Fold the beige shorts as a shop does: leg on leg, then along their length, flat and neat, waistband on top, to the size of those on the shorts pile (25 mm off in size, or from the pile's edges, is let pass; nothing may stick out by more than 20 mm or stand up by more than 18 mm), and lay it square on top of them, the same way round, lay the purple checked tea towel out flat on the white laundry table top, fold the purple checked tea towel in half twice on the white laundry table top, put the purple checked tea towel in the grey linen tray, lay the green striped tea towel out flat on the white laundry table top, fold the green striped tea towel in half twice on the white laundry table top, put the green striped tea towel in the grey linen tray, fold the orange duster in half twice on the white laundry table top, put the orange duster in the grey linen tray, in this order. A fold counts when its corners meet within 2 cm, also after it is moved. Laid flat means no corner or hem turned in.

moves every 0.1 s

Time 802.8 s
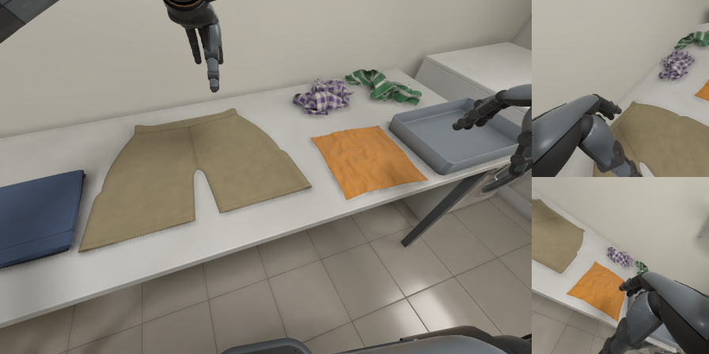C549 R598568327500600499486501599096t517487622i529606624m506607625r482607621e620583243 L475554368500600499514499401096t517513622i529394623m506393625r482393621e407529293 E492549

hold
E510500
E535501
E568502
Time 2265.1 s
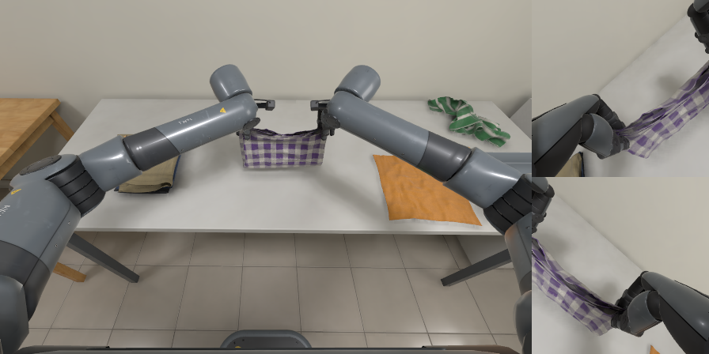C552 R544620387500600491494509599000t516535624i524551625m506552625r487548621e599575293 L488619387500600490492490401000t516464624i524448625m506448625r487452621e419576305 E500552

hold
hold
hold
hold
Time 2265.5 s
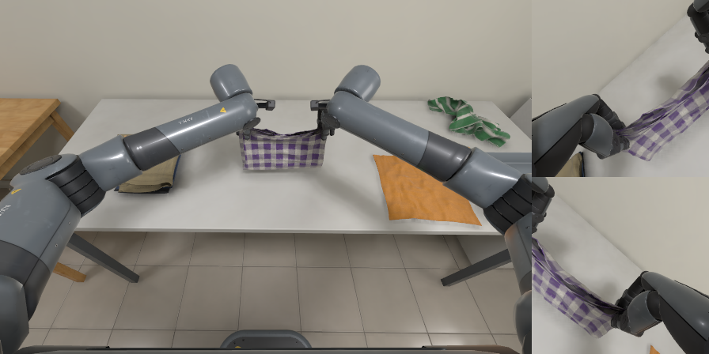C552 R544619387500600491494509599000t516535624i524551625m506552625r487548621e599575293 L488619387500600491492491401000t516464624i524448625m506448625r487452621e419575305 E500552

hold
hold
hold
R500505500 L500505500
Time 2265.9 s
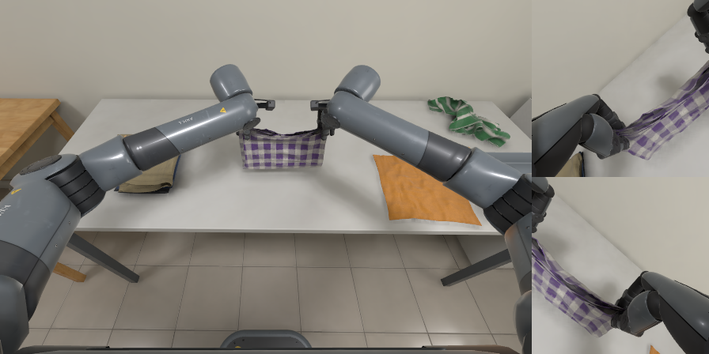C552 R544620387500600491494509599000t516535624i524551625m506552625r487548621e599575293 L488619388500600491492491401000t516464624i524448625m506448625r487452621e419575305 E500552

R500510500500500499500 L500510499
R500514499 L500514499
R500517498 L500516499501500500500
R500517497 L500516497
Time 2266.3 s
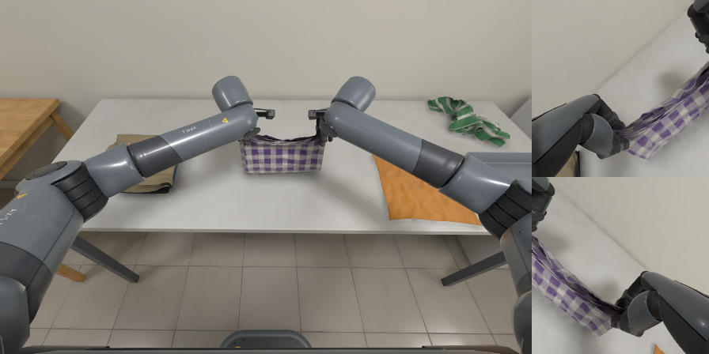C552 R544626386501600491494509599000t516535624i524551625m506552625r487548621e598577292 L488626387499600491492491401000t516464624i524448625m506448625r487452621e420578304 E500552

R500514496 L500515496
R500512495 L500513495
R500511493 L500510493
R500509490 L500508489
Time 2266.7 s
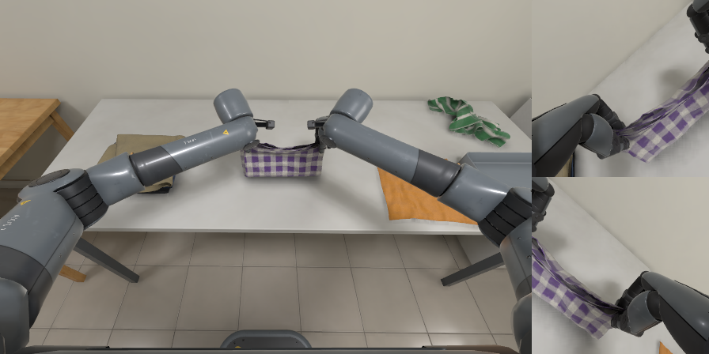C552 R544632384501600491494509599000t516535624i524551625m506552625r487548621e599580290 L488631384500600491492491401000t516464624i524448625m506448625r487452621e419581302 E500552

R500507486499500500500 L500507486499500500500
R500506484498500500500e508499493 L500507484
R500507484 L499507484498500500500
R499508485499500500500 L500508486e493501496
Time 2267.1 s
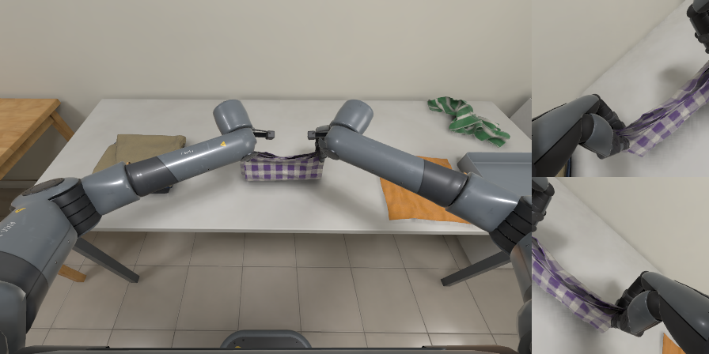C552 R544635377501599490494510599000t516535624i524551625m506552625r487548621e602581287 L488634378500599489492489401000t516464624i524448625m506448625r487452621e416583300 E500552

R500509486498500500500 L500509487499500500500
R500510487 L500509487498500500500
R500509487499500500500 L500509486
R500509486498500499500 L500509486499500500500
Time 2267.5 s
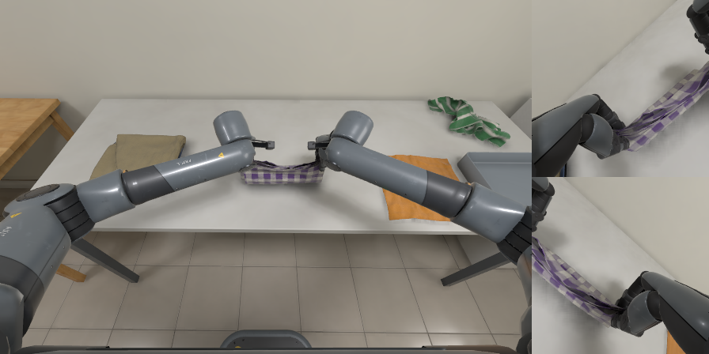C552 R544639371501599487494513599000t516535624i524551625m506552625r487548621e604582284 L488638371500599487492487401000t516464624i524448625m506448625r487452621e414585297 E500552

R500509486 L500509486499500500500
R500508487 L500508487
R500509486 L499509486
R500508485 L500508485
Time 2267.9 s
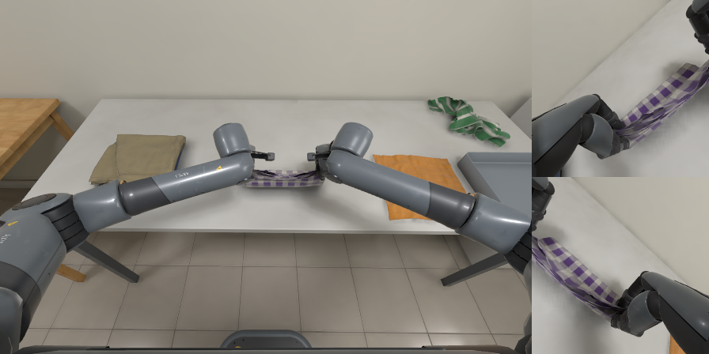C552 R544643365502599487494514599000t516535624i524551625m506552625r487548621e606584280 L488642365500599487492487401000t516464624i524448625m506448625r487452621e411587294 E500552

R500508484 L500508485
R500508485 L500508485
R500509486 L500508485
R500509486 L500509486
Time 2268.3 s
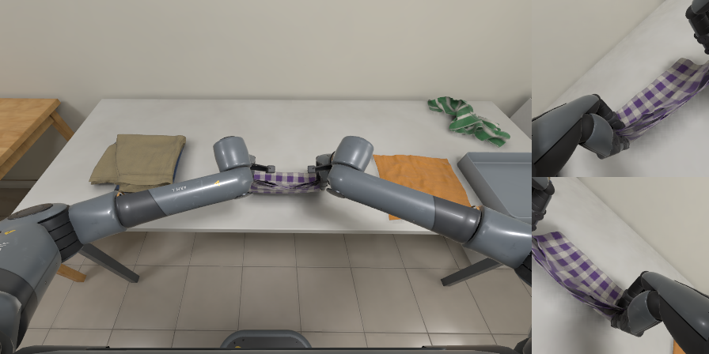C552 R544647358502599487494513599000t516535624i524551625m506552625r487548621e608585276 L488646359500599487492487401000t516464624i524448625m506448625r487452621e409590291 E500552

R499509486 L499509487
R500510487 L500510487
R500510488 L500510488
R500511489e503501494 L500512489
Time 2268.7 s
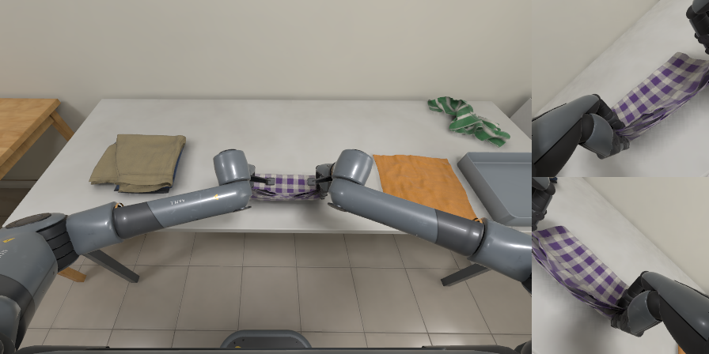C552 R543651353502599487494514599000t516535624i524551625m506552625r487548621e609587273 L488650353500599487492487401000t516464624i524448625m506448625r487452621e408592288 E500552

R500512490 L500512490
R500512491 L500512490
R500511492 L500510492e499501498
R500508494 L500508494
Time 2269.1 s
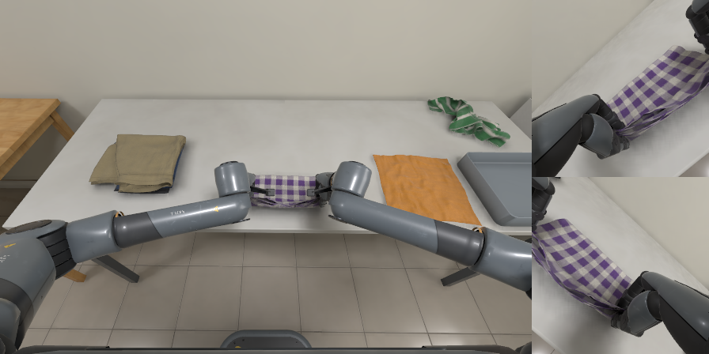C552 R543656349502599487494514599000t516535625i524551625m506552625r487548621e610588270 L488655350500599487492487401000t516464624i524448625m506448625r487452621e407594286 E500552

R500505496 L500505496
R500503498 L500503498
hold
hold
hold
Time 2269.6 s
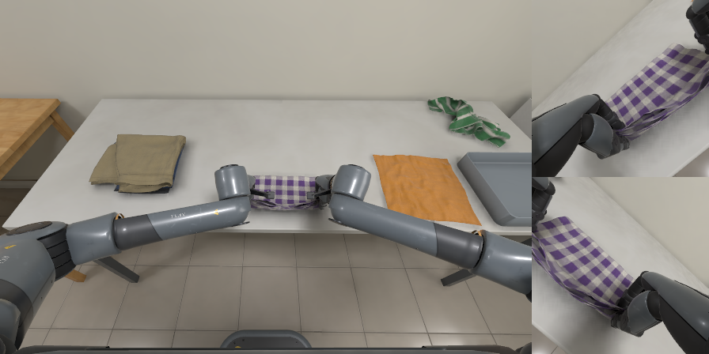C552 R543657348502599486494514599000t516535625i524551625m506552625r487548621e610589269 L488657349500599487492487401000t516464624i524448625m506448625r487452621e407594285 E500552

R500500498t503521493i499489496m500495498r500501500 L500500498t503480493i499513495m500506497r500499500
R500500496501500500500t502515496i500495498m500498499r500503500 L500500496501500500500t502487496i499507497m500502498r500497500
R500499495502500500500t501502499i501506500m500507500r499509500 L499500495502500500500t501500499i501495499m500494499r499490500
R500499495502500500500t501504499i500504500m500503500r499507500 L500500495502500500500t501498499i500497499m500497499r499493500
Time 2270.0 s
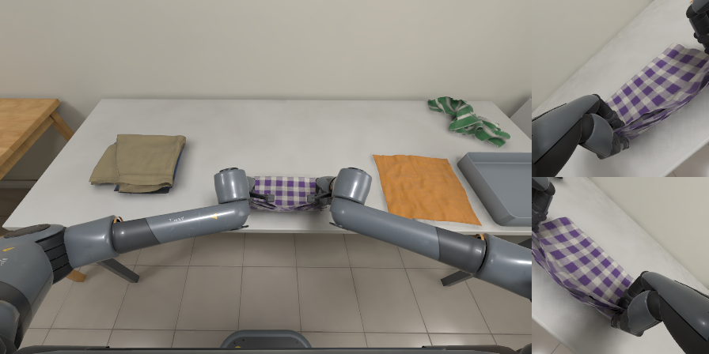C552 R543657347502599488494512599003t516535624i524554626m506555625r487553621e611589268 L488657347500599488492488401001t516463624i524446625m506445624r487447621e406595284 E500552

R500500496502500500500t501498499i501508499m500508500r499507500 L500499496502500500500t501504500i501488501m500492500r499490500
R500500496502500500500t501501499i500505498m500502499r500503500 L500500496502500500500t500503500i501495499m500497500r500496500
R500500496502500500500t500495499i501510498m500506500r499507500 L500500496502500500500t500508500i501492499m500493500r499492500
R500500495502500500500t500498500i500503500m500501500r500504500 L500500495502500500500t500502500i500500499m500499500r500498500
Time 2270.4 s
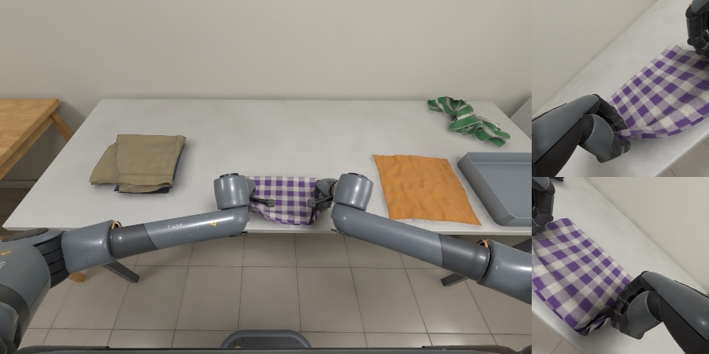C552 R543657345502600492494509599010t517534623i525562623m506560624r486560621e611589266 L488657346500600491492491401013t517468624i525438624m506439624r486439621e405595283 E500552

R500500495502500500500t500493500i501506501m500507500r499508500 L500500496502500500500t500506500i500495500m500494500r499493500
R500500496502500500500i500502501m500504500r500504500 L500500496502500500500t500503500i500498500m500497500r500497500
R500500496502500500500t500491500i501507500m500509500r499509500 L500499496502500500500t500508500i501493500m500492500r499492500
R500500495502500500500t500497500i500501500m500502500r500502500 L500500495502500500500t500502500i500498500m500498500r500498500
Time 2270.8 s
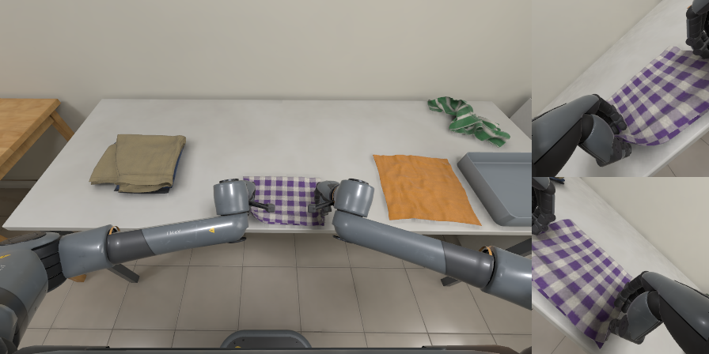C552 R543657343502600495494505600024t517527623i525567624m506567625r486567621e612590264 L488656344500600495492495400024t517473624i525433624m506433624r486433621e404596281 E500552

R500500495502500500500t500494500i501506500m500506500r499506500 L500500495502500500500t500506500i501494500m500494500r499494500
R500500496502500500500t500498500i500502500m500502500r500502500 L500500495502500500500t500502500i500498500m500498500r500498500
R500500496502500500500t500492500i501508500m500508500r499508500 L500500496502500500500t500508500i501493500m500493500r499493500
R500500496t500488500i501511500m500511500r499511500 L500500496t500512500i501489500m500489500r499489500
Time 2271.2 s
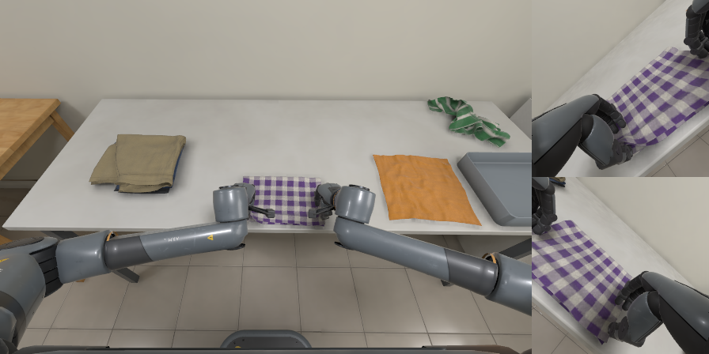C552 R543657342502600498494502600035t517521623i526573625m506573625r485573621e613590261 L488657342500600498492497400034t517478624i526428624m506428624r485427621e404597280 E500552

L500500498501500500500
Lt500507500
hold
hold
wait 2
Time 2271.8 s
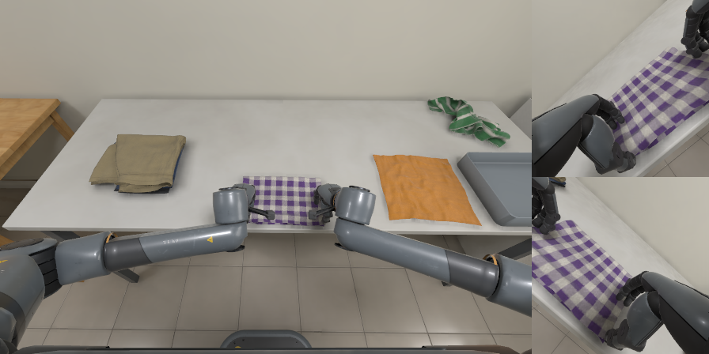C552 R543657341502600498494502600052t517512623i527581625m506581625r484581621e613590261 L488657342500600498492498400052t517488624i527419624m506419624r484419621e403597279 E500552

R504494497503500501500t500502500r500499500 L500495497503500500500t500499500r500501500
R509487495507500501500t500506500i500498500m500499500r500496500 L500489495506500500500t500494500i500502500m500501500r500505500
R515483492510500501500t500503500m500498500r500498500 L500485492509500500500t500497500m500502500r500502500
R518482491512500502500t500505500i500495500m500495500r500495500 L500483491511501499500t500495500i500505500m500505500r500505500
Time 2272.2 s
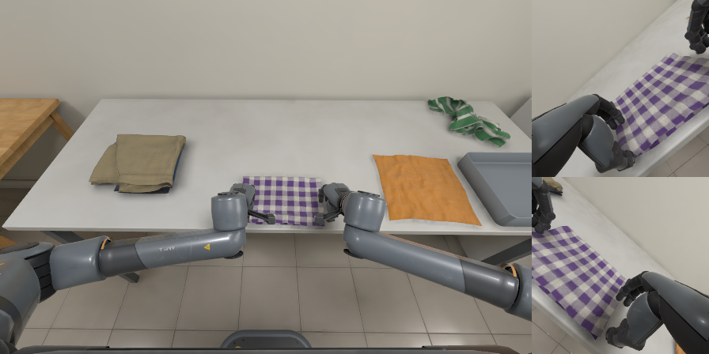C552 R547652340501600507494493600047t517516623i527579625m506580625r485578621e617587255 L488652340500600506492506401048t517484624i527420624m506420624r485422621e402597277 E500552

R516489490514499502500i500495500m500495500e513487471 L500487492510501499500t500497500i500505500m500505500
R514497490514499502500t500504500i500495500m500495500r500495500 L500492493506500500500t500496500i500505500m500505500r500505500
R514502490514499502500t500501500i500499500m500499500 L500495494504500500500t501500500i500501500m500501500
R513502490514499502500t500506500i500497500m500498500r500497500 L501496495504500500500t500496499i500502500m500501500r500504500
